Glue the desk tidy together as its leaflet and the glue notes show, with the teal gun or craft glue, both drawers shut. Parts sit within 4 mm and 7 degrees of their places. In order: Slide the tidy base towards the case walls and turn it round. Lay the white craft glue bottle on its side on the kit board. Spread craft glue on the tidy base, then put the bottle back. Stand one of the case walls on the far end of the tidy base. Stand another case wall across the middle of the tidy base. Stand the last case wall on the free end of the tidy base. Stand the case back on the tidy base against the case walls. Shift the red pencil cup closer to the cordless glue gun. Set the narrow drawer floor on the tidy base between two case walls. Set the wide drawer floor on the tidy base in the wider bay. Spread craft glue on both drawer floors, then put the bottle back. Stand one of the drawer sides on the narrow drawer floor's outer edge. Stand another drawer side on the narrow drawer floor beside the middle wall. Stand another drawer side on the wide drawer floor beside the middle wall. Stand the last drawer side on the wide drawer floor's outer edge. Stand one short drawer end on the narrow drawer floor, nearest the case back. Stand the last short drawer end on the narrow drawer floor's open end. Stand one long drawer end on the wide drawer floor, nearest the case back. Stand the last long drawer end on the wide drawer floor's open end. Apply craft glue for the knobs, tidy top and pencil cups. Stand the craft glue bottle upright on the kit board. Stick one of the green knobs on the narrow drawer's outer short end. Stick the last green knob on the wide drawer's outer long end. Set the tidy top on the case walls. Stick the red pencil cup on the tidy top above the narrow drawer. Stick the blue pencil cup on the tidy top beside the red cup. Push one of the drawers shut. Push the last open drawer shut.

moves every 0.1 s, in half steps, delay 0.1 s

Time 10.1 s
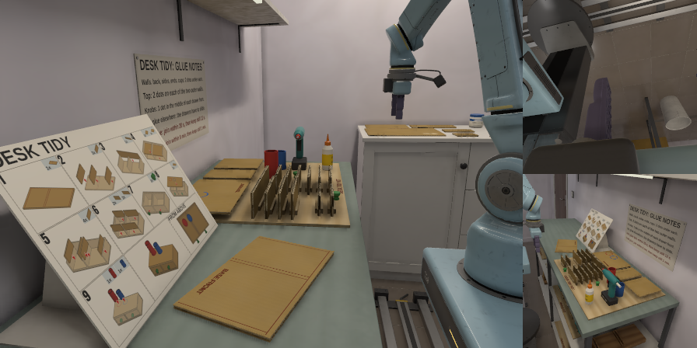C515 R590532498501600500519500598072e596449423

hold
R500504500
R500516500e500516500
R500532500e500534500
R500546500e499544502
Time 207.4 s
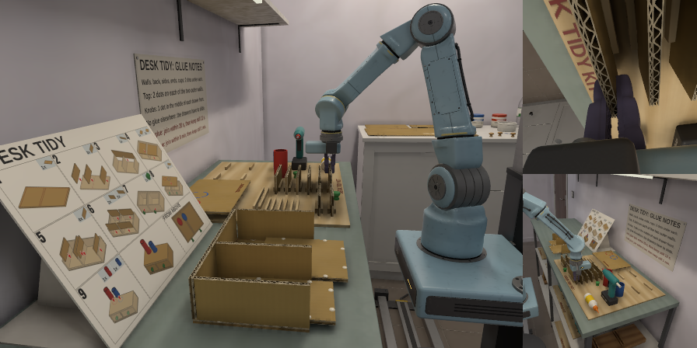C515 R550575529499600500401499516006e609474502

R492438460
R486442435500504500500
R486454414498508499500
R482464403498510499500
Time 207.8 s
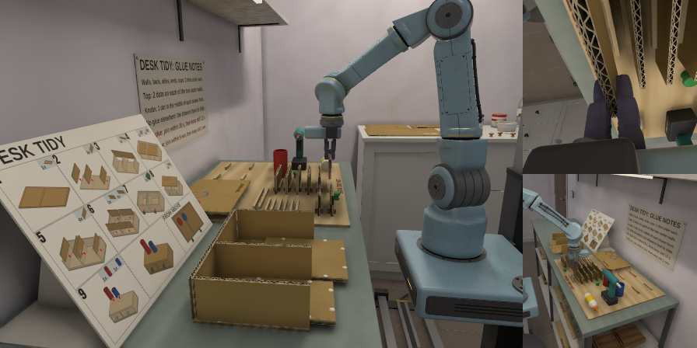C515 R548562518499600500402499519006e612471488

R481472401500510500500
R479478397500512500500
R480484395498514499500e506500454
R481488398498516499500e506502462
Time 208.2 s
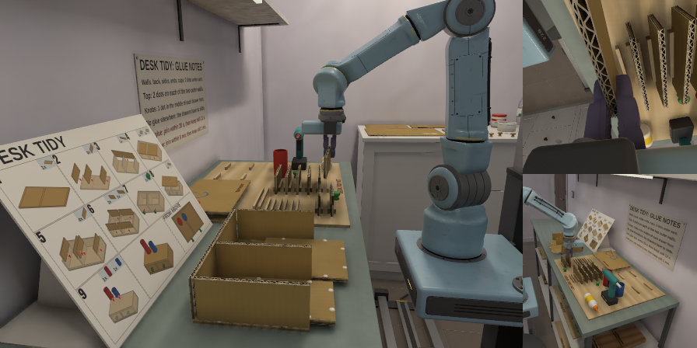C515 R544556496500600500404500527006e614470474

R481488401500518500500e505502478
R480490395500518500500e500500496
R481492398500518500500e491498518
R481494405499520502500
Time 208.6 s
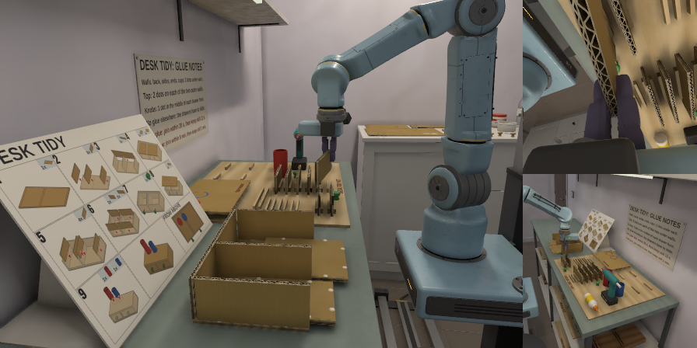C515 R539553473500600500408500540006e615470468

R484496413497520501500
R483498424498518499500
R484500431500516500500
R487500433500516500500
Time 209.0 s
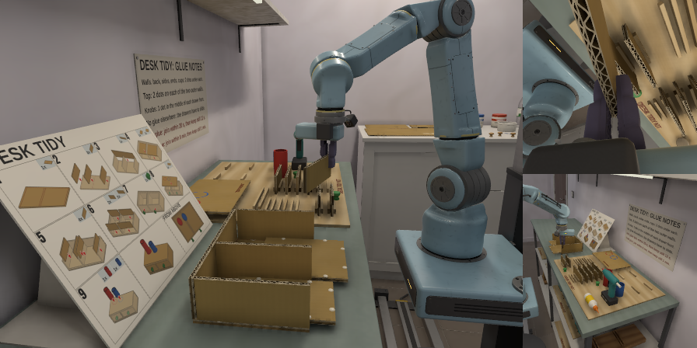C515 R535553455500600499415501552006e607471483

R490498432500518500500e444514521
R485500425500522500500e427522523
R482500417500524500500e421524509
R482502412500526500500e430522484
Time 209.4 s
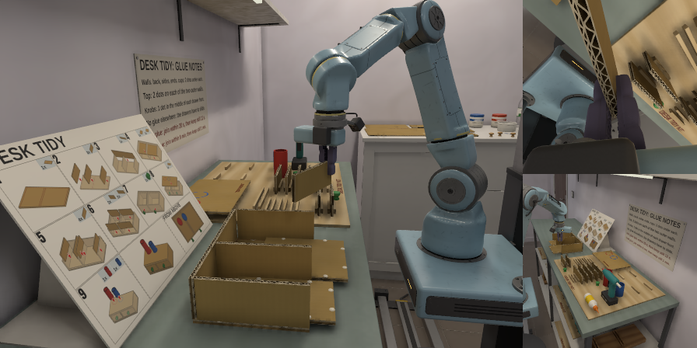C515 R532553438500600500423501564006e594475488

R483502410499528502500e436520467
R483502406497530501500
R481502401498532499500
R481504398500534500500
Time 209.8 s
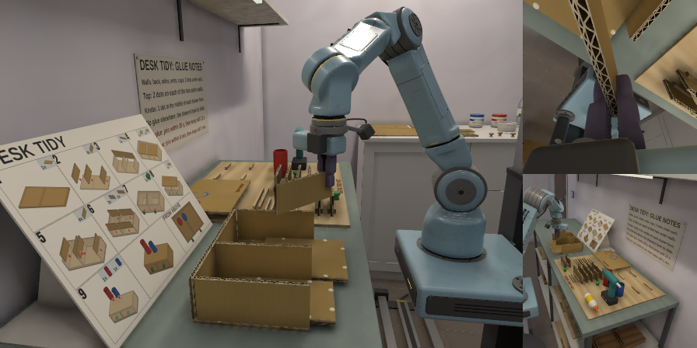C515 R528553418501600499439501579006e579479482

R481504398500536500500
R483506401499536502500
R483506406499536502500
R484506409500536500500e462540429
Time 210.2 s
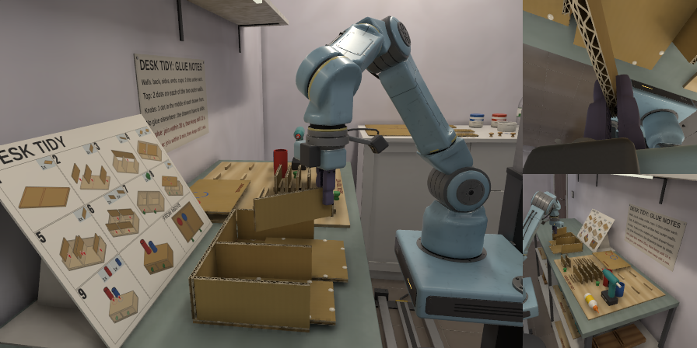C515 R524555396501600500462501593006e567486467

R483508410500536500500e465542428
R483510415500536500500e472542427
R486508418499536502500
R484510422497536501500
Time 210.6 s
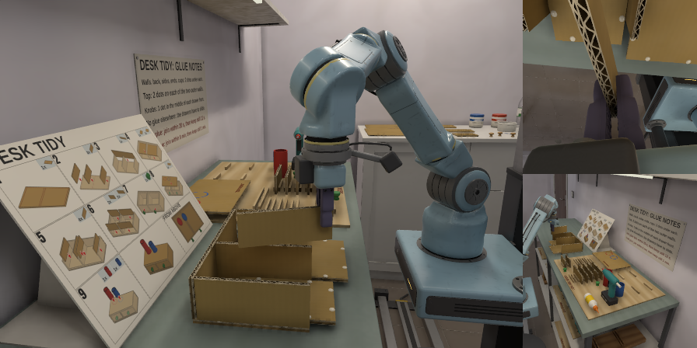C515 R520557377501600500490500599006e559495450

R487510428498532499500
R488512444500526500500
R492512460499518502500
R496508478499510502500
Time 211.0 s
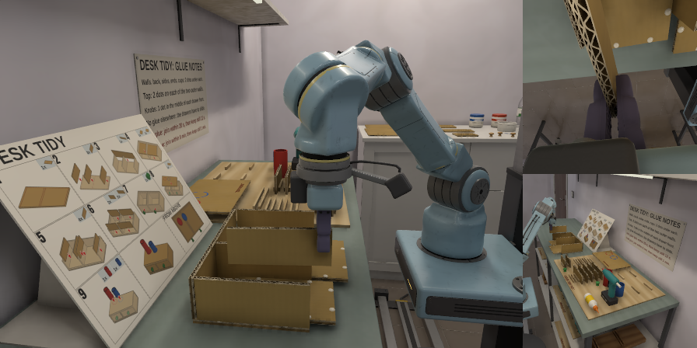C515 R518559363501600500512500599006e557504436

R497504492500504500500
hold
R500500500
hold
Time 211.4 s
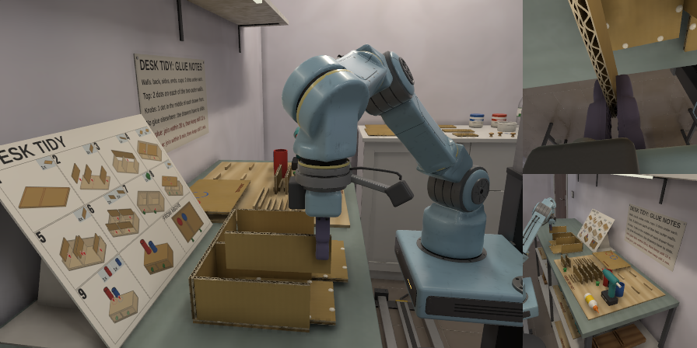C515 R517560361501600500515500599006e557506433

R500510500
R500526500
R500538500
R502544501
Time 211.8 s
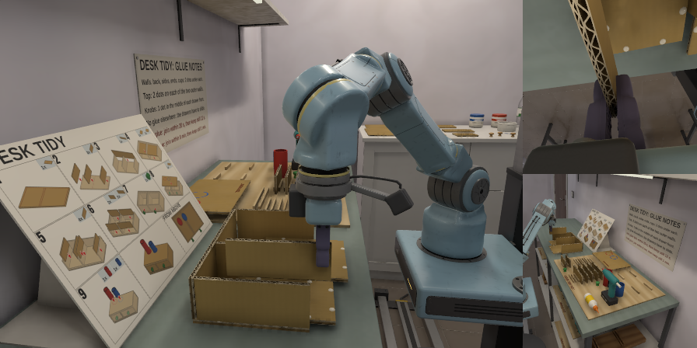C515 R517564361501600500515500599006e556506433

R500546500
R499546497
R500538496e487516500
R500528496e487514498
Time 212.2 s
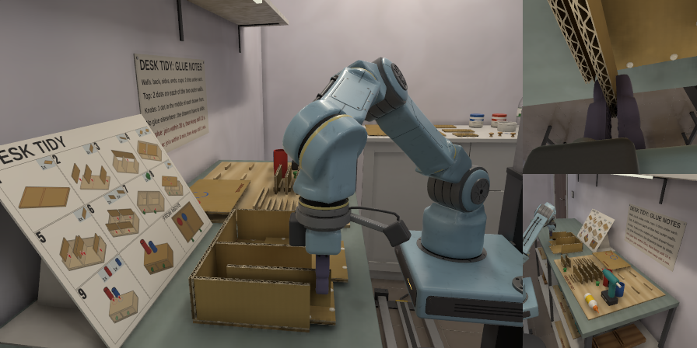C515 R517574361501600500515500599006e554509433

R499516497e494508499
R501512498
hold
hold
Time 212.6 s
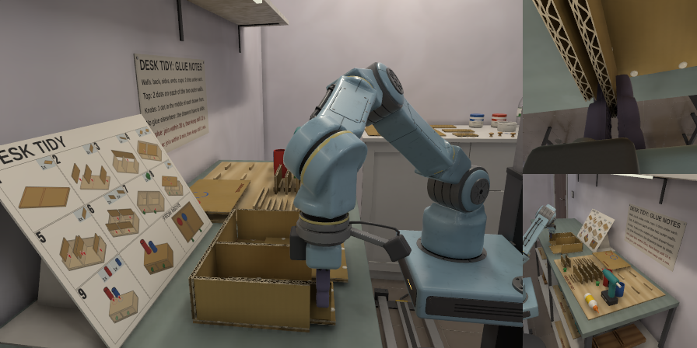C515 R517577360501600500515500599006e552511433

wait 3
R500502500500500500510
R500502500500500500509
hold
hold
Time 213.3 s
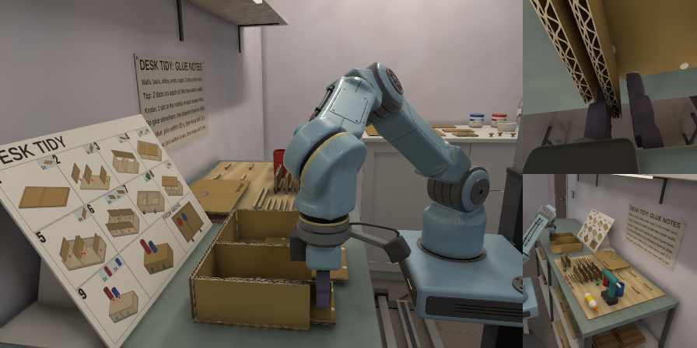C515 R517578360501600500515500599015e552511433

hold
R500500496
R498500495
hold
hold
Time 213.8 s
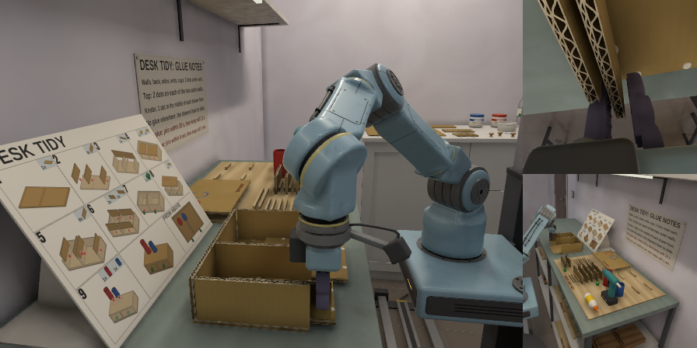C515 R517578359501600500515500599015e552512432

R501496498
R501478498
R500460500
R501450503
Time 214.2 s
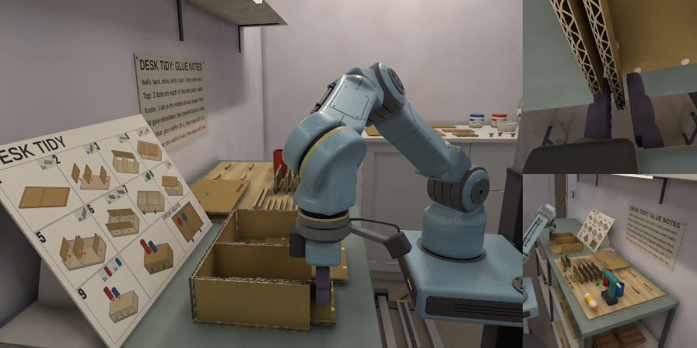C515 R517574359501600500515500599015e553511432

R503454508
R510464528500498500500
R519476550
R527484575500496500500
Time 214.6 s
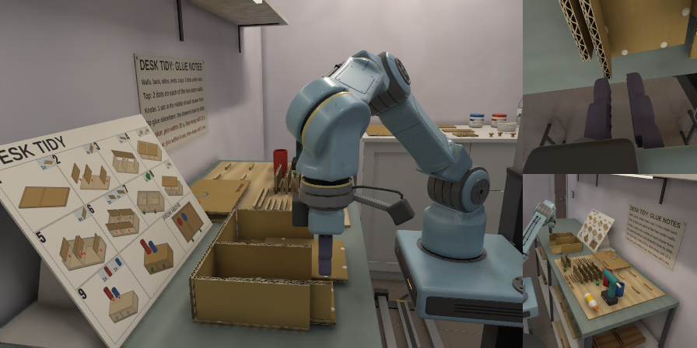C515 R519565363501600500514500599015e556506434

R533490589500492500500e520442587
R536492601500490500500e527442592
R536494601501490498500e537446586
R535496603501488498500e546450582
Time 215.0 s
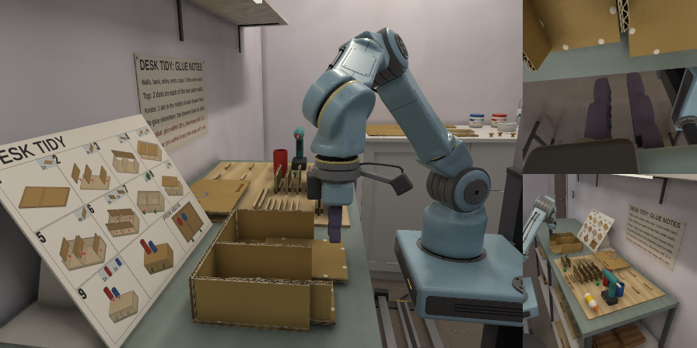C515 R526563383501600499509501600015e561494452

R533498602500488500500e551454576
R531498601500486500500e556458571
R528498602501484498500
R525498605503482499500
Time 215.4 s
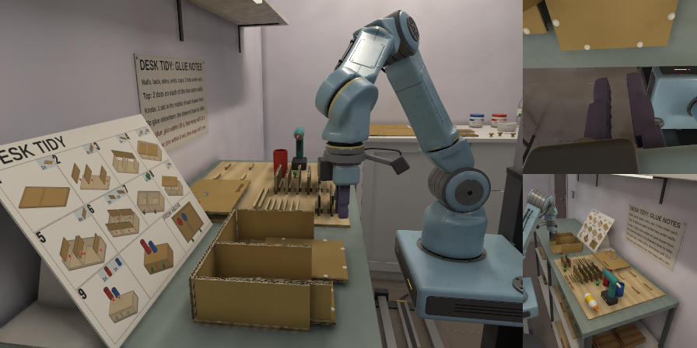C515 R533562406501600499498501600015e572483469

R526500603502482501500
R525500600500480500500
R520500600501480498500e590470508
R519500602501478498500e597472487
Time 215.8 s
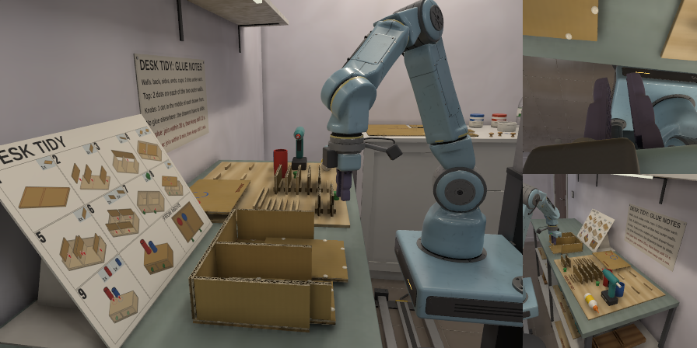C515 R539562428500600499484501599015e589475480

R520500605500476500500
R515500607500474500500
R514500604500470500500
R513502606502468501500
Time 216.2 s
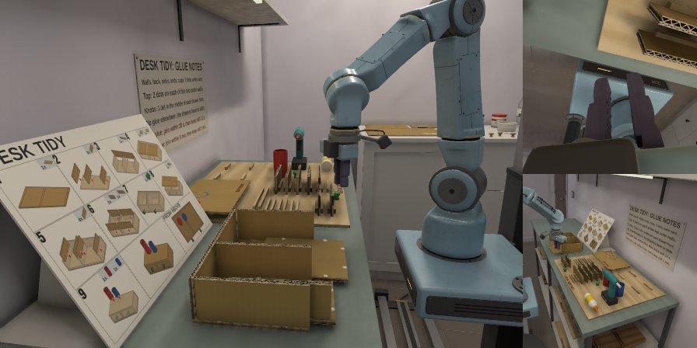C515 R543562451500600498466502594015e609471475

R512502607502468501500
R508502607500466500500
R507504605500464500500
R504504606502462501500
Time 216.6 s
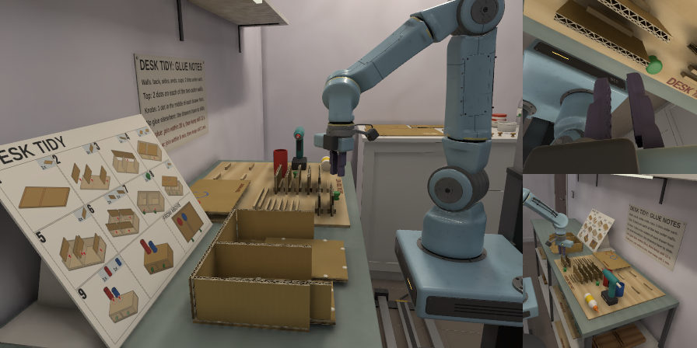C515 R545563475500600498444501583015e616470471

R503504598503462499500
R502504598503462499500
R499504594500462500500
R497502589500462500500
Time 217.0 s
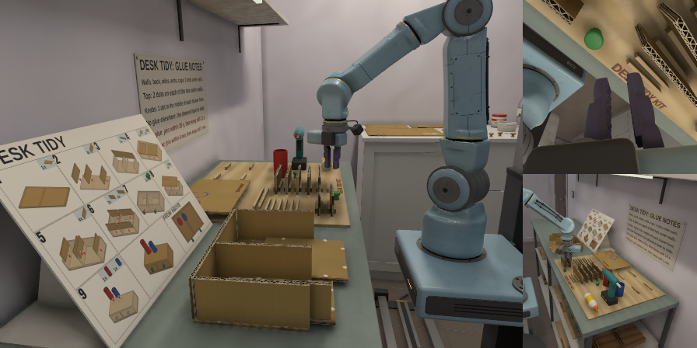C515 R546564497500600499423501563015e614470476

R495504583502464501500
R494504582502462501500
R493502580500462500500
R493502575500466500500
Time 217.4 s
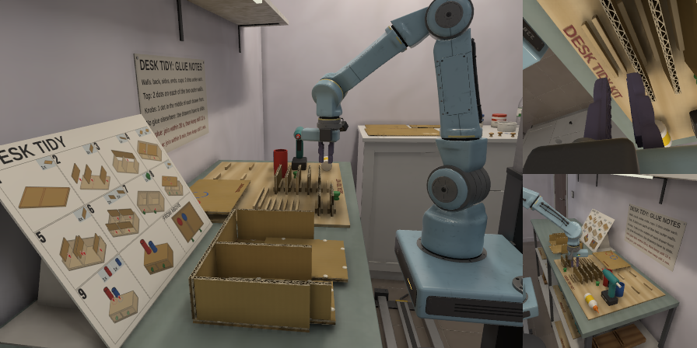C515 R545565518500600499407500536015e609471487

R494504564502470501500e490508546
R494504551502476501500
R495502536500482500500
R496500516500490500500
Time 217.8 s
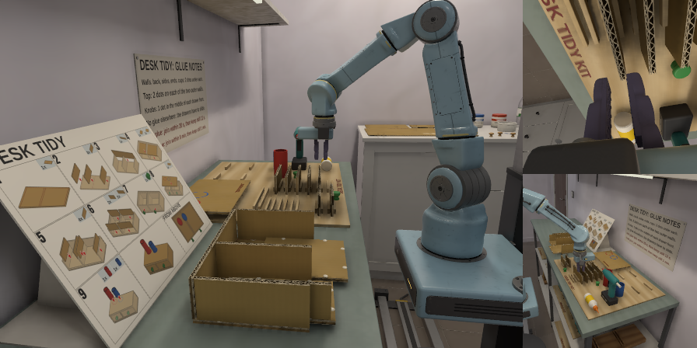C515 R544565529500600499402500519015e607473494

hold
hold
hold
R500516500
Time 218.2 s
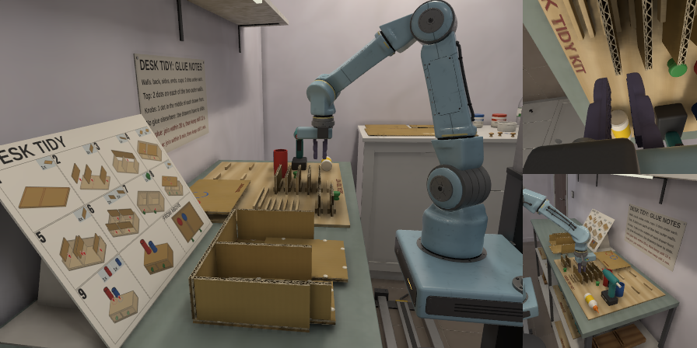C515 R544565530500600499401500516015e607473496

R500534500
R498546499
R498546499
R496538500
